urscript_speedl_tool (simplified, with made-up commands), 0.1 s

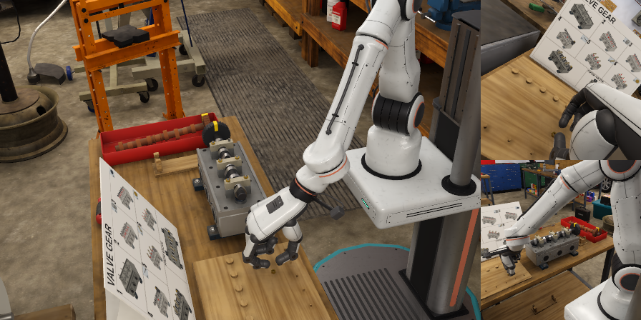R 28 928 923, 1 100 0, -98 1 -21, 2, tips 25 50 154, 26 84 157, 9 61 105, -14 57 94, -30 56 85. Base. Camera 958, -3 56 83, 100 5 0

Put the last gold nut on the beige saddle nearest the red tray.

speedl(in_tool([0.006, 0.000, 0.054, -0.04, 0.01, 0.29]), a=5)
rq_move(252)
set_thumb([0.000, 0.000, 0.000])
set_index([0.000, 0.000, 0.000])
set_middle([0.000, 0.000, 0.000])
set_ring([0.000, 0.000, 0.000])
set_little([0.000, 0.000, 0.000])
set_base([0.000, 0.000, 0.00])
